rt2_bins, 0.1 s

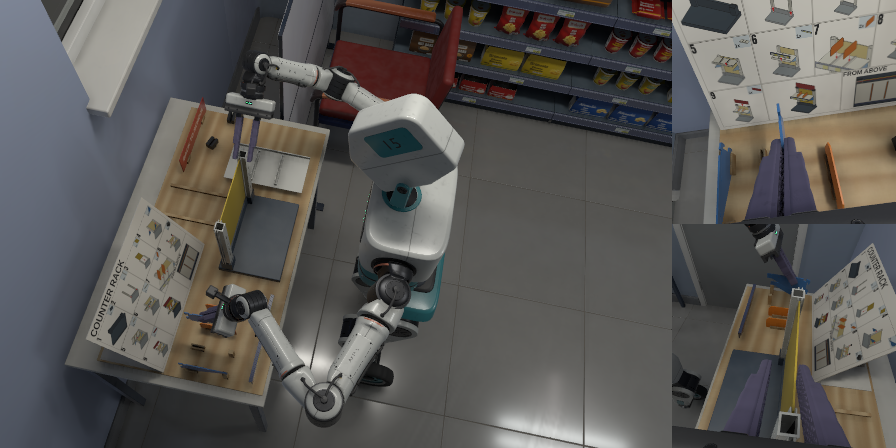R 518 -89 360, -1 74 -68, 100 1 0, 30. L 523 339 181, 57 1 -82, 2 -100 0, 2. Base. Camera 175 748 1792, 3 -43 -90, -98 -20 7

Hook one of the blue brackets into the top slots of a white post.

0 124 111 124 120 127 127 117 126 116 142 128 128 128 255 128 128 128
